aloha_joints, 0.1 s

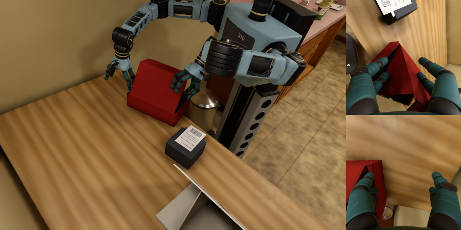R joints 86 39 -95 85 -96 78 -84, 548 -189 873, 9 0 -100, 66 -75 6, 112, tips 19 -66 131, 19 66 131, -19 67 131, -19 -66 131. L joints 105 4 -107 131 -111 98 128, 331 16 933, 58 17 -80, 81 -4 58, 61, tips 19 38 131, 19 -38 131, -19 -39 131, -19 38 131. Torso joints 668. Base. Camera 714 689 1541, -34 -63 -70, -92 37 11
[1.837, 0.076, -1.864, 2.287, -1.943, 1.709, 2.235, 0.54, 0.019, 0.038, 0.131, 0.019, -0.038, 0.131, -0.019, -0.039, 0.131, -0.019, 0.038, 0.131, 1.501, 0.683, -1.664, 1.488, -1.682, 1.368, -1.472, 1.00, 0.019, -0.066, 0.131, 0.019, 0.066, 0.131, -0.019, 0.067, 0.131, -0.019, -0.066, 0.131, 0.668, 0.000, 0.000, 0.000]

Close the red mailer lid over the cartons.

[1.827, 0.071, -1.865, 2.281, -1.941, 1.702, 2.237, 0.54, 0.019, 0.038, 0.131, 0.019, -0.038, 0.131, -0.019, -0.035, 0.131, -0.019, 0.028, 0.130, 1.497, 0.683, -1.681, 1.505, -1.722, 1.351, -1.442, 1.00, 0.019, -0.066, 0.131, 0.019, 0.066, 0.131, -0.019, 0.066, 0.131, -0.019, -0.055, 0.135, 0.667, 0.000, 0.000, 0.000]
